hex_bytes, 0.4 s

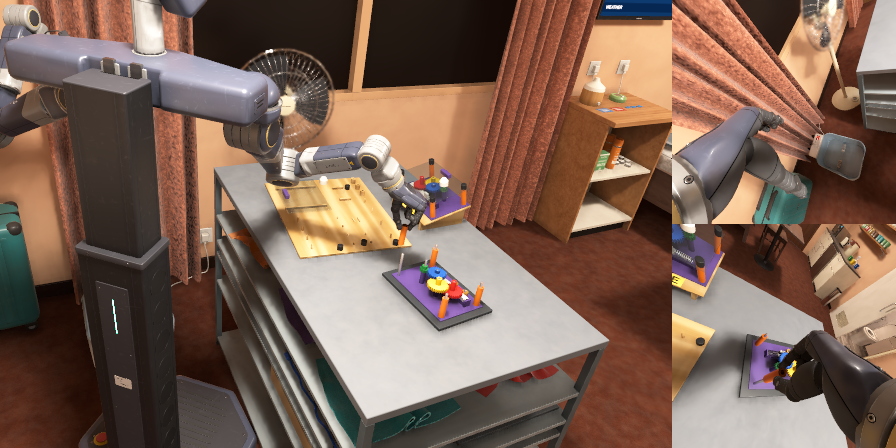R 258 753 1270, 0 100 0, 99 0 10, 3, tips 15 34 124, 16 59 125, 6 45 62, -10 42 56, -22 41 51. L -733 599 1650, 0 100 0, -28 0 -96, 96, tips 15 12 123, 21 -106 124, 4 -106 125, -13 -107 122, -28 -104 102. Base. Camera 924, 5 52 86, 99 -10 0

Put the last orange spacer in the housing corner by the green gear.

7A984F8DB80B7FE7E7FF08008008008008008008008008008008008008008008007FF800801800800800000800800800800800800800800800800800800800800800800800800
